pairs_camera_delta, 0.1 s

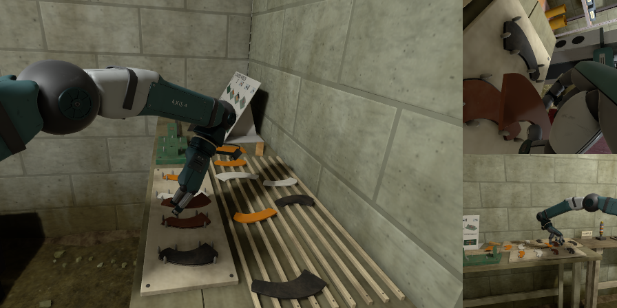R -127 122 648, -50 77 39, -8 41 -91, 14, tips 17 27 106, 18 67 108, 7 45 62. Base. Camera 425, 5 -92 -38

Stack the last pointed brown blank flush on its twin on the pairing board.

position x=-1 y=+21 z=+9 rotation rx=-0.9 ry=+0.1 rz=+0.4 grip=-14 thumb thumb_x=+0 thumb_y=+4 thumb_z=-2 index index_x=+1 index_y=-8 index_z=-3 middle middle_x=+0 middle_y=+0 middle_z=+0 | base forward=+0 left=+0 turn_left=+0.0
